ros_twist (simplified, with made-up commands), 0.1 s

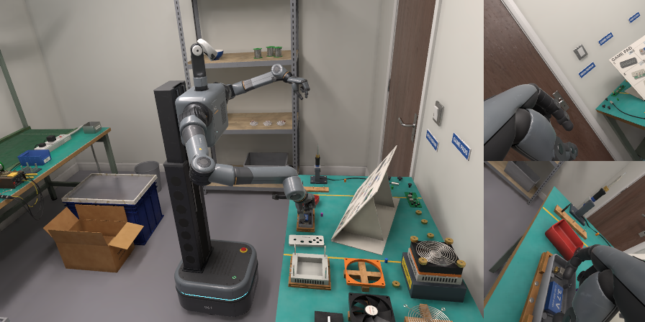R 561 -284 34, 18 0 -98, 20 98 3, 30, tips 17 14 108, 27 77 109, 6 44 69, -13 42 60. L 499 421 355, 37 -22 -90, -86 27 -42, 7, tips 16 -29 124, 25 -63 125, 6 -44 75, -13 -40 67. Base. Camera 647 -1534 910, -24 87 -44, 97 23 -8

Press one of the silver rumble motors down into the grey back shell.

right_twist: {linear: {x: 0.002, y: -0.004, z: 0.066}, angular: {x: 0.00, y: 0.00, z: 0.00}}
right_gripper: {position: 0.029}
right_thumb: {thumb_x: 0.000, thumb_y: 0.000, thumb_z: 0.000}
right_index: {index_x: 0.000, index_y: 0.000, index_z: 0.000}
right_middle: {middle_x: 0.000, middle_y: 0.000, middle_z: 0.020}
right_ring: {ring_x: 0.000, ring_y: 0.000, ring_z: 0.020}
left_twist: {linear: {x: 0.000, y: 0.000, z: 0.000}, angular: {x: 0.00, y: 0.00, z: 0.00}}
left_gripper: {position: 0.007}
left_thumb: {thumb_x: 0.000, thumb_y: 0.000, thumb_z: 0.000}
left_index: {index_x: 0.000, index_y: 0.000, index_z: 0.000}
left_middle: {middle_x: 0.000, middle_y: 0.000, middle_z: 0.000}
left_ring: {ring_x: 0.000, ring_y: 0.000, ring_z: 0.000}
cmd_vel: {linear: {x: 0.000, y: 0.000}, angular: {z: 0.00}}
